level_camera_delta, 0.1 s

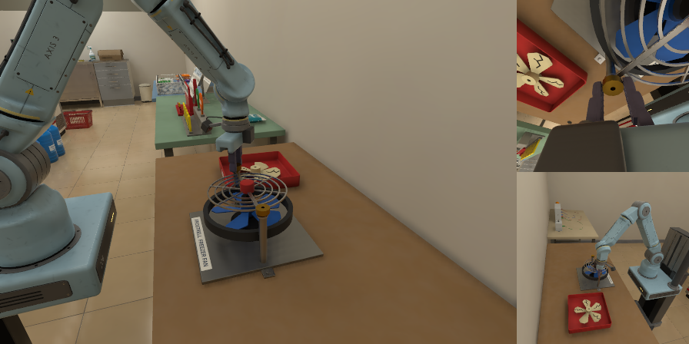R -58 290 701, 0 100 0, -30 0 -95, 26. Base. Camera 429, -1 41 91, 100 2 0

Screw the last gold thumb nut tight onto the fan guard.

R505500495500559500490 B500500500
